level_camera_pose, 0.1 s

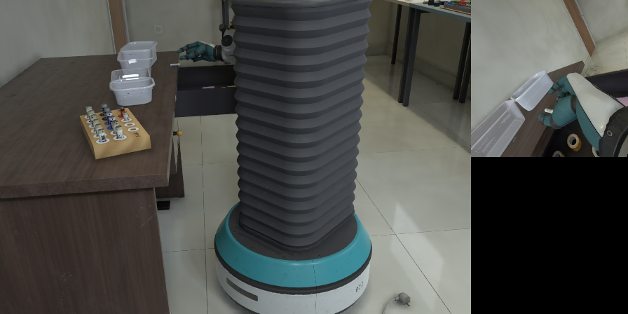R -220 364 1726, -95 22 -21, -25 -18 95, 33, tips 15 14 124, 15 79 125, 6 43 74, -9 40 65, -21 39 59. Base. Camera 1141, -1 42 91, 100 3 0
R445591682405522479475482595033t500500500i500500500m500500500r500500500l500500500 B500500500

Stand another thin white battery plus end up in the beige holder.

R448593682403521489488498599032
